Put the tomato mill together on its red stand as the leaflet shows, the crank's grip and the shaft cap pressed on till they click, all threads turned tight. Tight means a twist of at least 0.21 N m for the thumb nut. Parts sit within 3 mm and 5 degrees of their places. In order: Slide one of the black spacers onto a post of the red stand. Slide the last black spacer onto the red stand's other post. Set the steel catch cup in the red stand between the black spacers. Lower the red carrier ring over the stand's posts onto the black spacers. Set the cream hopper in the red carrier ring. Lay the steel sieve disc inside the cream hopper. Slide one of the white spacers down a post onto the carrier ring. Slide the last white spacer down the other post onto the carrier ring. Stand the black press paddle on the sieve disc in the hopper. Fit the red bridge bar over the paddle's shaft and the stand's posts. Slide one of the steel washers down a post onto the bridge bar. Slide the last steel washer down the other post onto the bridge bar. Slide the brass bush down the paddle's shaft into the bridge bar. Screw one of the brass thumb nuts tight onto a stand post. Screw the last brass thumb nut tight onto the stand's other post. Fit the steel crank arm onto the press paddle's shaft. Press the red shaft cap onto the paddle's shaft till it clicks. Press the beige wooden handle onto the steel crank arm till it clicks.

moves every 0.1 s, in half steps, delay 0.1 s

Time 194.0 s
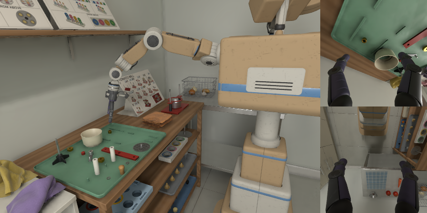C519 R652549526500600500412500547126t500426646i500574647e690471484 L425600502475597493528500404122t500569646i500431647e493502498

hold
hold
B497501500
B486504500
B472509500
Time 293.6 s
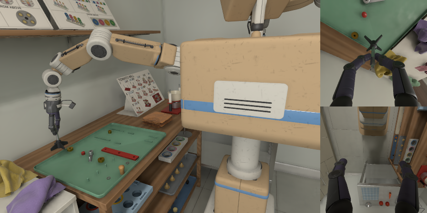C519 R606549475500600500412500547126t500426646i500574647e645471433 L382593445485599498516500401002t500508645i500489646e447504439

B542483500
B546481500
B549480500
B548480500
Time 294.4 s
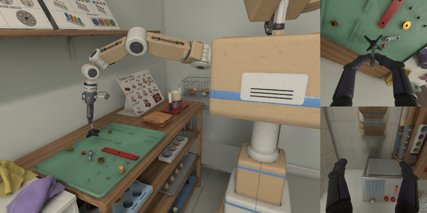C519 R637549501500600500412500547126t500426646i500574647e674471457 L412592470484599497516500401002t500508645i500489646e476504463

hold
hold
hold
hold
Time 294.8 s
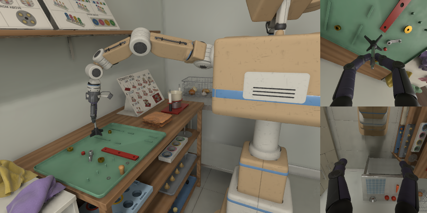C519 R638549502500600500412500547126t500426646i500574647e677471460 L414593472485599498516500401002t500508645i500489646e480505467

hold
hold
hold
hold
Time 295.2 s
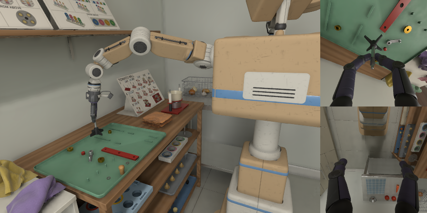C519 R639549502500600500412500547126t500426646i500574647e678471460 L414592472484599497516500401002t500508645i500489646e480504466

L502494500
L503490504
L506486515
L508486529
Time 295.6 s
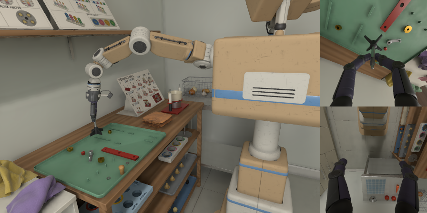C519 R639549502500600500412500547126t500426646i500574647e678471460 L414592473485599497516500401002t500508645i500489646e480504466

L513484549
L518484566500504500500
L525484583500510500500
L531484594500514500500
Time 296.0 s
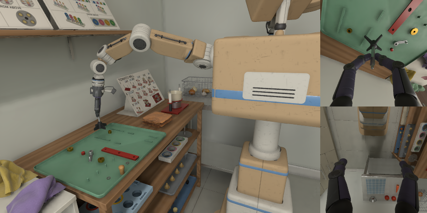C519 R639549502500600500412500547126t500426646i500574647e678471460 L417589484484599497514500401002t500508645i500489646e481501470

L538484601500520500500
L542484603502526500500
L546484600502530500500
L550484600502532500500
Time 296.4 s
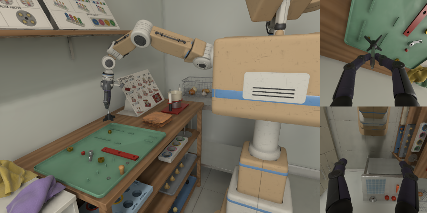C519 R639549502500600500412500547126t500426646i500574647e678471460 L425586506484599500498500400002t500508645i500489646e482497478

L553484597502532498500
L556482599502532498500
L557482594500532500500
L561482592500532500500
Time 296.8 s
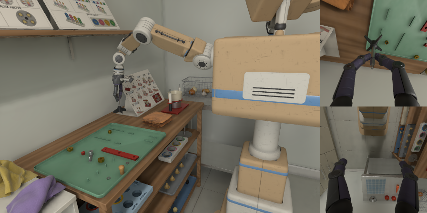C519 R639549502500600500412500547126t500426646i500574647e678471460 L436583528485599504475500403002t500508645i500489646e484494486

L562482588502532500500
L568482589502532498500
L570482584502532498500
L571482582502532500500
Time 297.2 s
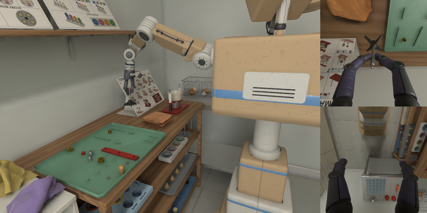C519 R639549502500600500412500547126t500426646i500574647e678471460 L450580547486599507453499412002t500508645i500489646e488492496

L575482582502532500500e529492554
L577480579502530500500e533490558
L579480577500532500500e535494557
L580480575502532500500
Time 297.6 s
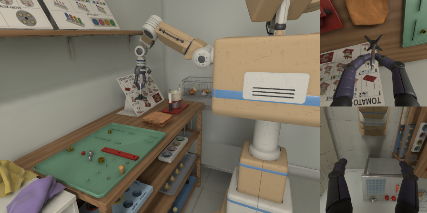C519 R639549502500600500412500547126t500426646i500574647e678471460 L465577565488599510434499424002t500508645i500489646e493490506

L584480572502532498500
L588480570502532498500
L589482567502532498500
L591482565502532500500
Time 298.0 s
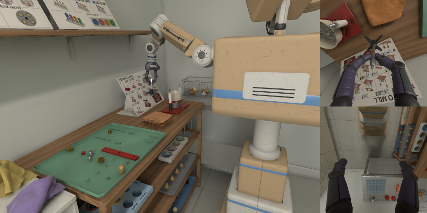C519 R639549502500600500412500547126t500426646i500574647e678471460 L483574581491599512419499442002t500508645i500489646e502488517

L593482563502530500500
L596486556500526498500
L597490554502522498500
L594496548502518498500
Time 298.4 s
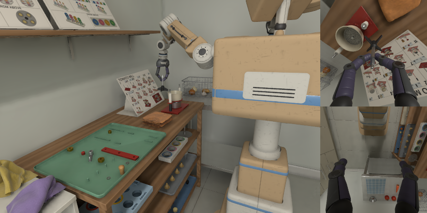C519 R639549502500600500412500547126t500426646i500574647e678471460 L503571594493599513408499460002t500508645i500489646e514487527

L583502538502514500500
L567508528502510500500
L547514517502508500500
L529518508502506498500t500482491i500530482
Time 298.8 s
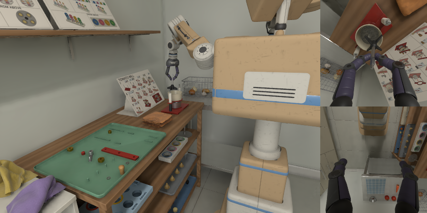C519 R639549502500600500412500547126t500426646i500574647e678471460 L520573603495599514405499469002t500508645i500489646e525488534

L514514500
L506506497500502500500
hold
hold
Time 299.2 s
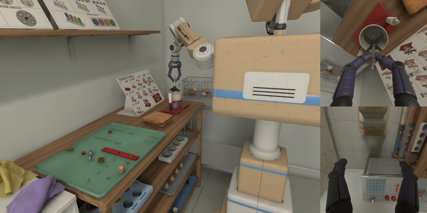C519 R639549502500600500412500547126t500426646i500574647e678471460 L522577603495599514404500471002t500509645i500490646e527490536

hold
hold
L499496496
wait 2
L499496494
hold
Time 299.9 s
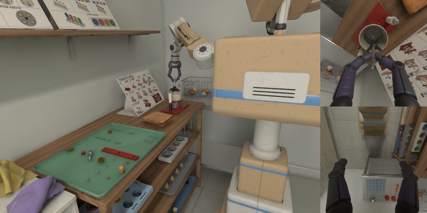C519 R639549502500600500412500547126t500426646i500574647e678471460 L522576604495599515404500471002t500509645i500490646e527490536

hold
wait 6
L501496496
L501500494500500498500
L501506492499500496500
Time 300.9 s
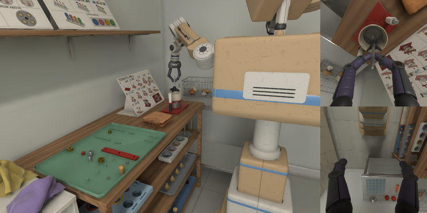C519 R639549502500600500412500547126t500426646i500574647e678471460 L522576603495599515404500471002t500509645i500490646e526490536

L501514492499500494500
L501520492
L501524494
L501524496
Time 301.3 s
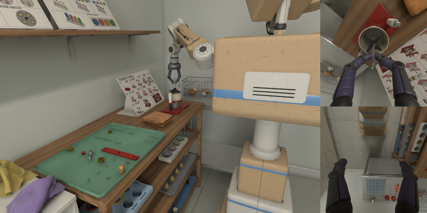C519 R639549502500600500412500547126t500426646i500574647e678471460 L522580603498599514404502471002t500509645i500490646e524492536

L501524496
L501520494
L501516494
L501514496502502498500
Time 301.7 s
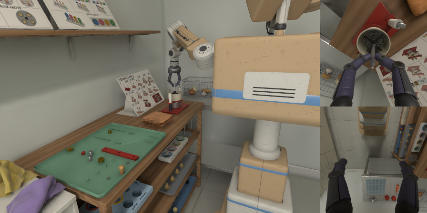C519 R639549502500600500412500547126t500426646i500574647e678471460 L522586602498599514404502471002t500509645i500490646e524495537

L502510498
L501508496500500500500
L501506496
L503504495
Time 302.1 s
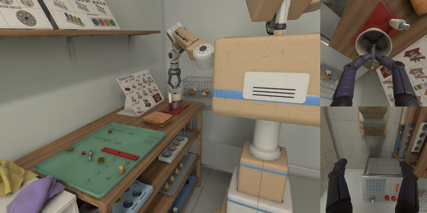C519 R639549502500600500412500547126t500426646i500574647e678471460 L522589602499599514404503472002t500509645i500490646e523497538

L501500496
L501498496
L499498496
hold
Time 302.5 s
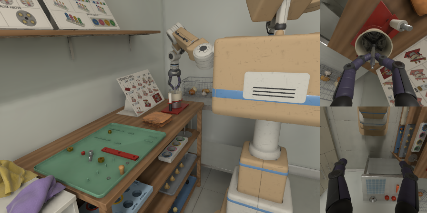C519 R639549502500600500412500547126t500426646i500574647e678471460 L522590602499599514404503471002t500509645i500490646e523497538

hold
L501496496
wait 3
Lt500490496i500516493
Lt500501500i500501500
Lt500502500i500498500
Lt500504500i500496500
Lt500507500i500494500
Lt500507500i500493500
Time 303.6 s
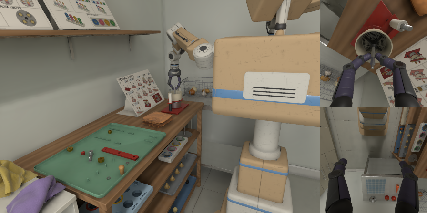C519 R639549502500600500412500547126t500426646i500574647e678471460 L522591602499599514404503471008t500512646i500487646e523497538

Li500497500
Li500499500
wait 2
L501494496t500511500i500489500
L501488496
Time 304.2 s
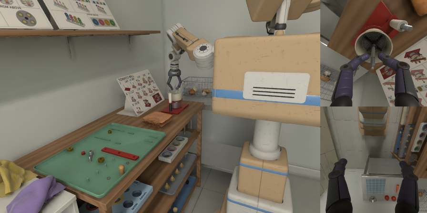C519 R639549502500600500412500547126t500426646i500574647e678471460 L522591602499599514404503471020t500519646i500482646e523497538

L501474496
L501460496
L499444494
L497426490
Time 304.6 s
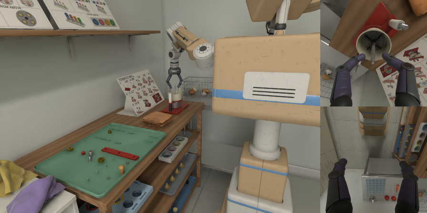C519 R639549502500600500412500547126t500426646i500574647e678471460 L522586602499599514404503471041t500529646i500472646e523495537

L487412480500506500500
L473408466500512500500
L455420444500518500500
L442440426498524502500
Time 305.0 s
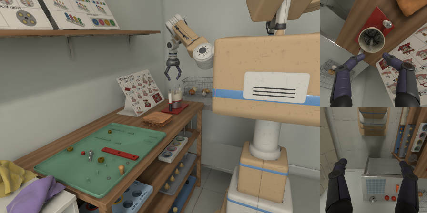C519 R639549502500600500412500547126t500426646i500574647e678471460 L519570599500599515403503476042t500529646i500471646e521486531

L434466413498534502500e451464431
L431484405498544502500
L433498403498548500500
L435506403498548500500
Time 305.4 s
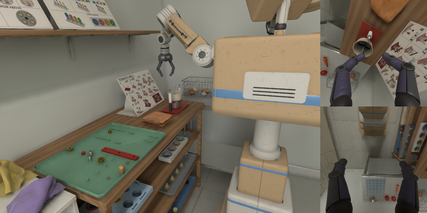C519 R639549502500600500412500547126t500426646i500574647e678471460 L506562583503599515400503499042t500529646i500471646e510477515

L438512400498548502500
L440516398498548502500
L442518400498546502500
L444520401498546502500
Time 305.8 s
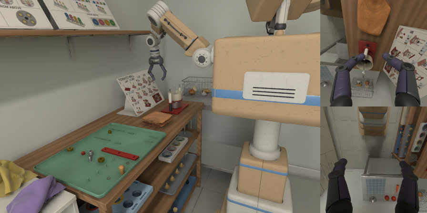C519 R639549502500600500412500547126t500426646i500574647e678471460 L492564563507599513406502534042t500529646i500471646e500476498

L444520401498548502500
L446522397498548500500e498492458
L448522399498548500500
L450522396500548502500
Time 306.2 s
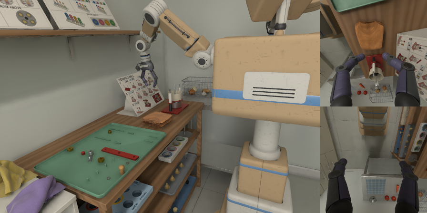C519 R639549502500600500412500547126t500426646i500574647e678471460 L480570542511599510422502563042t500529646i500471646e497475486

L452524396500548502500
L454524398500548502500
L454524400500546502500
L456524397498546500500
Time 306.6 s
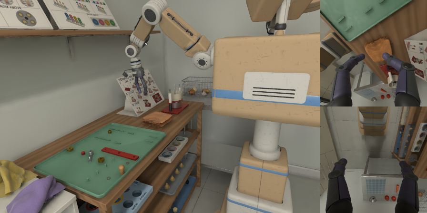C519 R639549502500600500412500547126t500426646i500574647e678471460 L470575521513599507449501586042t500529646i500471646e497474479

L458526397498548500500
L460526397500548502500
L462528395500548502500
L464528396500548500500
